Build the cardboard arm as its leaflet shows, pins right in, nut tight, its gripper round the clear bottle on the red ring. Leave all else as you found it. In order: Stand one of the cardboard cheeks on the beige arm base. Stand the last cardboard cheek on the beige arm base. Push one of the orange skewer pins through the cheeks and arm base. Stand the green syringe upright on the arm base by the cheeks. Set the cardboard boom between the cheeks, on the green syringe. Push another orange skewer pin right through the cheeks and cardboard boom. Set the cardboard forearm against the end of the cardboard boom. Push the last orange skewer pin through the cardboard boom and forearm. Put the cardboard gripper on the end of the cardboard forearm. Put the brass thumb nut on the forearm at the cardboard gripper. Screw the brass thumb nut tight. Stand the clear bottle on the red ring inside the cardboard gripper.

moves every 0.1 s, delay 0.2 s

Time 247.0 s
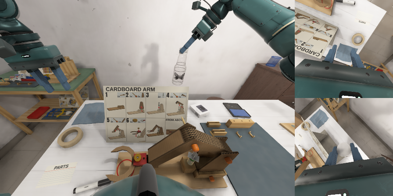C538 R539527380449582527546500589040e585517301 L423548321507600500402507484044e373523269 E500538

R475462476500491500500
R473469474500490500500
R473484473500490500500
R475499475500491500500
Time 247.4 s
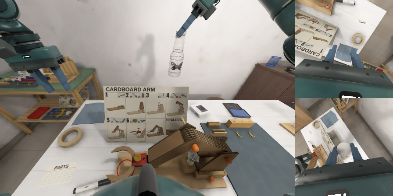C538 R529510370446582520534500594040e578507300 L423549321507600500402507484044e373523269 E500538

R482507482499493501500
R488507488499495501500
R494504494
R498502498500499500500
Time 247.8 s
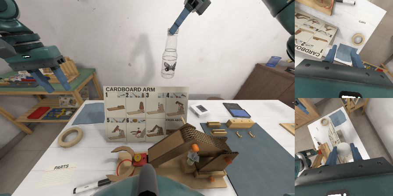C538 R519509361444582513522500597040e578507299 L423549321507600500402507484044e373523269 E500538

hold
hold
B499500500
B494502500
B485506500
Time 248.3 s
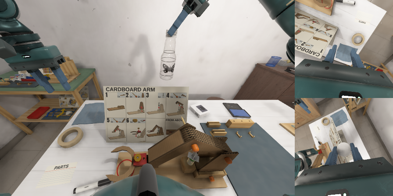C538 R518510359444582512521500598040e579508299 L423549321507600500402507484044e373523269 E500538

B474511500
B464515500
B455518499
B449521499
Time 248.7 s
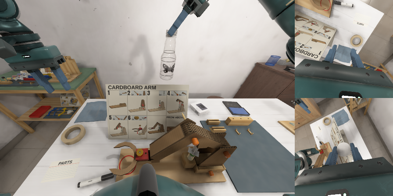C538 R518510360444582512521500598040e579508299 L423549321507600499402507484044e373523268 E500538

B444523500
B441524500
B440525499
B441525499
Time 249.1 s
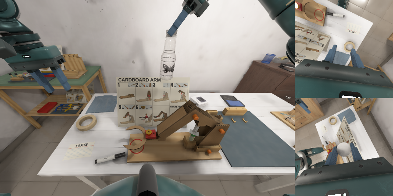C538 R518510360444582512521500598040e579508299 L423549321507600499402507484044e373523269 E500538

B445523500
B450520500
B456517499
B464514499
